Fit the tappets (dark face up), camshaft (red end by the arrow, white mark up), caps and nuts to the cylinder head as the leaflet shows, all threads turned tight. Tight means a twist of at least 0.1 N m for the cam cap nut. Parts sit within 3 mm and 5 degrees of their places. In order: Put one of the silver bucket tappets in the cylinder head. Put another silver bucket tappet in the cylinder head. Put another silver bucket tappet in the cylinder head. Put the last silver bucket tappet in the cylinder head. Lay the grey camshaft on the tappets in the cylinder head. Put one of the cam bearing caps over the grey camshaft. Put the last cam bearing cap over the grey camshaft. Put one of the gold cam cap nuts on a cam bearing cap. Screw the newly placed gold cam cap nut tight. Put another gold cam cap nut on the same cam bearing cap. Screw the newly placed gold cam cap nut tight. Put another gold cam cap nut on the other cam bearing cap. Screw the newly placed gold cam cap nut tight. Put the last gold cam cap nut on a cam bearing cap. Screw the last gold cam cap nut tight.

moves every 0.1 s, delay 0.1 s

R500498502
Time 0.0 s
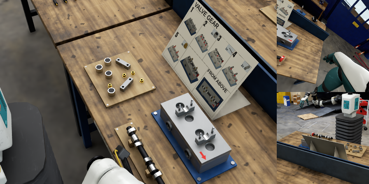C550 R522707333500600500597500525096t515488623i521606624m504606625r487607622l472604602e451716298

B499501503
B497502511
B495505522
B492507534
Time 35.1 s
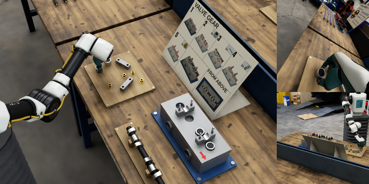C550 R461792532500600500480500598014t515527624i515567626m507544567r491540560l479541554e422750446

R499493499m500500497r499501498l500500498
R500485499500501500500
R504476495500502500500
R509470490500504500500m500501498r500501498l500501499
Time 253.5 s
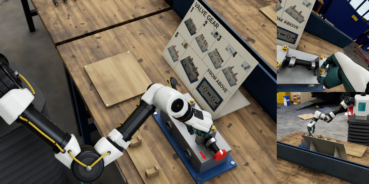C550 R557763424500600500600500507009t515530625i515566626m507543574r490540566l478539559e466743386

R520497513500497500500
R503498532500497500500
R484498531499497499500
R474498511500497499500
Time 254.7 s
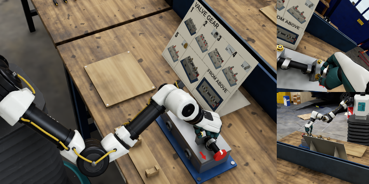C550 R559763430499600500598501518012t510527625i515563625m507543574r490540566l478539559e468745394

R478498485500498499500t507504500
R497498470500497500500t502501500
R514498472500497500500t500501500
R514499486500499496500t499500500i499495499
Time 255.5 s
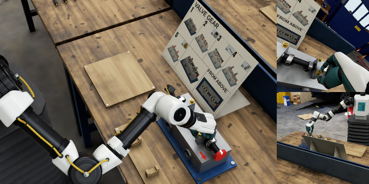C550 R558763427508600502597492522008t515530624i515563625m507543574r490540566l478539559e464743382

hold
hold
R499498500500498500500
R499498501500497500500
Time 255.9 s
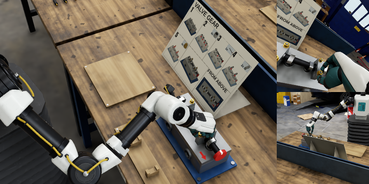C550 R558763427508600502597492523008t515530624i515563625m507543574r490540566l478539559e464743382

R499499501500496500500
R499500501500496500500
hold
hold
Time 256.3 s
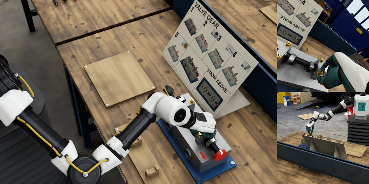C550 R558763427508600502596492527008t515530624i515563625m507543574r490540566l478539559e464742381

hold
Rt500505500i501495500
hold
Rt500505500i500495500
Rt500501500i500499500
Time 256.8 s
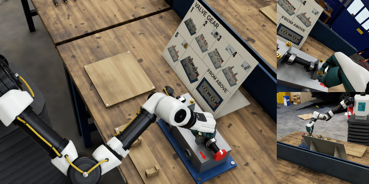C550 R558763427508600502596492527003t515534625i516560626m507543574r490540566l478539559e464742380

Rt501511496i502488496m500500499r500501499l500501499
Rt502522491i504478490m500500497r500500497l501500497
R499498501500501500500t503529487i505471486l501501497
R499498501500507500500m500500497r500500497
R499497501500514499500m500500497r500500497l501501498
R499497501500518499500m500500497l500500498
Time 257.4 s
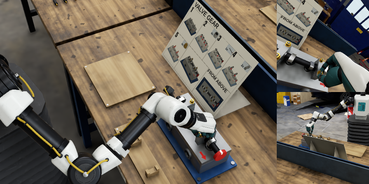C550 R558764427508600502597492524000t516536624i516558625m507543571r490540563l479540557e464743381

R499498501500519500500m500500497r500500497l500500498
R499498501500520500500
R499498501500520500500m500500497r500501497l500501498
R499497501499519500500
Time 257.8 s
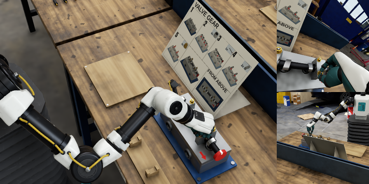C550 R558764427509600500600491496000t513536624i517557625m507543567r490540560l479540554e464749393

R499497500499519500500t508528488m500500497r500501498l500501498
R499498500499519500500
R499498500500518500500t510528487i504474487m500501498r500501498l500501498
R498497500500517500500
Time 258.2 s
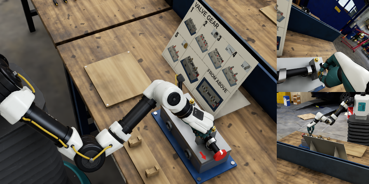C550 R558764428508600498596492472000t510536624i517556625m507544564r490541557l478541552e465752404

R498497500499517500500
R498497499499517500500t513528487i504475487m500501499r499502499
R498497499499516500500
R498497499500515500500
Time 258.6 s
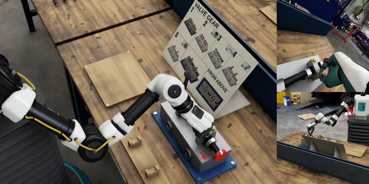C550 R558764428507600496587492451000t508536623i517556625m507545563r490543556l478542551e466752413

R498497499500515500500t516528488i504476488
R498497499500514500500
R497497499499514500500t518529487
R497497499499513500500
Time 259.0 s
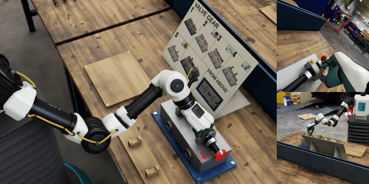C550 R559764428506600495578492438000t507536623i517555625m507545562r490543556l478542551e467751418

R497497499499512500500t519529487
hold
R497497499500503500500
Rt520530487i504477489
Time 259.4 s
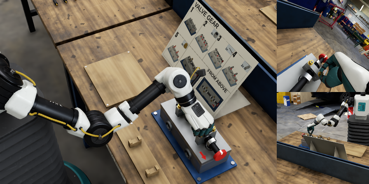C550 R559764428506600494568491427000t508536623i517555625m507545562r490543556l478542551e469749423

Rt521530486
hold
R498498500
hold
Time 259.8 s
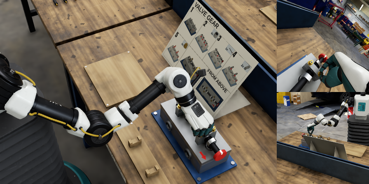C550 R558764428506600494568492427000t509536623i517556625m507545562r490543556l478542551e469749423

hold
hold
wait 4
R498498500500500500500
hold
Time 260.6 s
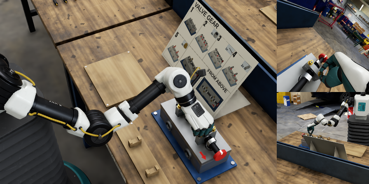C550 R558764428506600494568492427000t509536623i517556625m507545562r490543556l478542551e469749423

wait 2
Rt514525490i503481491
Rt507510497i501493497
Rt500499500i500501500
Rt501497500i500503500
Rt502495500i500505500
Rt505492501i499507500m500500502r500499502l500499501
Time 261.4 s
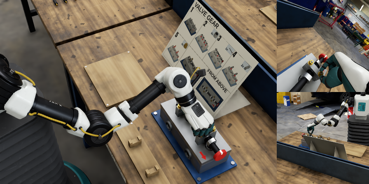C550 R558764428506600494568492427003t507534623i517558625m507545562r490543556l478542551e469749423

Rt506494501i499508500m500498507r500498506l501498505
Rt505497501i499504501m500500507r500498504l500498504
R499497501m499500506r500498507l501499506
R499490500m500500502
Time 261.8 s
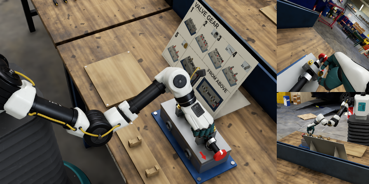C550 R558764428505600494568492427013t513527624i516567625m507544568r490541560l478540554e469749423

R498481498500501499500t501501500m500500502r500499505l501499504
R498469494m500500502l500500502
R498462490t501496500i500504499
R499458482499500499500t500491500i499508499m500500502
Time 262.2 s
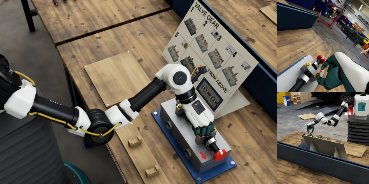C550 R558756426506600494567491427012t515528624i516566626m506544571r490540566l478539559e472746422

R500458473498500499500t500492500i499508500m500500502
R500462467498500499500
R501466465498500498500m500499501
R500474471498500498500
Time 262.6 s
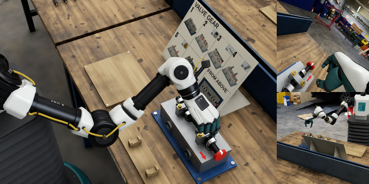C550 R559743417507599492567489427024t515520624i515574625m506544573r490540566l478539559e475742417

R499481479
R499489489
hold
hold
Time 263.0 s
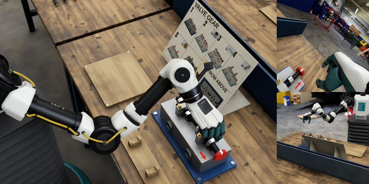C550 R559736408509599490567487427024t515520624i515574626m507543574r490540566l478539559e477738409

hold
R498498500
hold
hold
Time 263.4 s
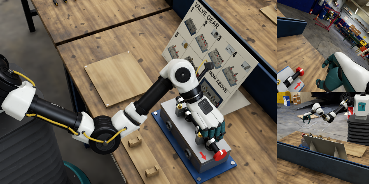C550 R560736408509599490567487427024t515520624i515574626m507543574r490540566l478539559e477738409

hold
hold
hold
